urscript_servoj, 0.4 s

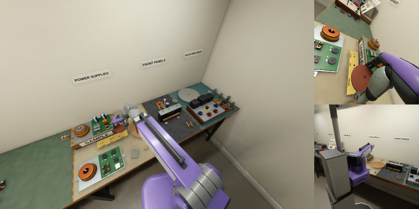R joints -29 91 17 29 -67 -55, 494 354 163, 0 0 -100, 21 98 0, 76, tips 16 2 122, 24 92 122, 6 93 123, -8 29 66, -17 31 59. Torso joints 674. Base. Camera 35 158 836, 69 -12 -72, -17 -99 0
servoj([-0.5073, 1.5903, 0.017, 0.5093, -1.1770, -0.9526])
rq_move(46)
set_thumb([0.016, 0.002, 0.122])
set_index([0.024, 0.092, 0.122])
set_middle([0.006, 0.093, 0.123])
set_ring([-0.008, 0.029, 0.066])
set_little([-0.017, 0.031, 0.059])
set_torso([0.674])
set_base([0.000, 0.000, 0.0000])

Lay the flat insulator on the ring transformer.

servoj([-0.7497, 1.5900, 0.022, 0.4454, -1.1005, -0.7896])
rq_move(87)
set_thumb([0.015, 0.010, 0.122])
set_index([0.024, 0.086, 0.123])
set_middle([0.006, 0.090, 0.123])
set_ring([-0.008, 0.030, 0.064])
